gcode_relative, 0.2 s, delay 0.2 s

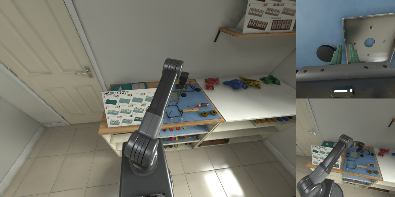R 622 -411 42, 0 0 -100, 14 99 0, 19. Base. Head -6 46. Camera -87 -11 758, 69 -7 -72, -11 -99 0

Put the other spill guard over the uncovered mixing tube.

G91 G1 X-0.1 Y0.5 Z-1.3
